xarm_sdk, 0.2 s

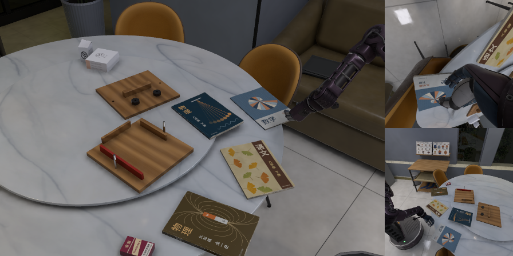R 287 -531 75, 1 -93 -36, 52 31 -80, 30, tips 12 18 105, 18 60 105, 4 61 105, -10 61 102, -23 63 92. Base. Camera 857 697 1020, -10 -77 -63, -99 11 2
arm.set_servo_cartesian([286.8, -531.0, 75.3, -114.1, 29.0, 168.2])
arm.set_gripper_position(316)
arm.move_thumb(12.5, 18.0, 104.5)
arm.move_index(17.7, 60.2, 105.4)
arm.move_middle(3.6, 60.8, 105.4)
arm.move_ring(-10.3, 61.2, 102.0)
arm.move_little(-23.4, 62.9, 91.7)
base.move(0.0, 0.0, 0.0)

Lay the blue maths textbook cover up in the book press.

arm.set_servo_cartesian([270.4, -540.0, 69.3, -105.6, 19.2, 183.3])
arm.set_gripper_position(315)
arm.move_thumb(12.9, 17.9, 104.6)
arm.move_index(17.7, 60.4, 105.5)
arm.move_middle(3.5, 60.3, 105.5)
arm.move_ring(-10.4, 61.9, 102.0)
arm.move_little(-23.4, 62.7, 91.7)
base.move(0.0, -0.1, 0.0)
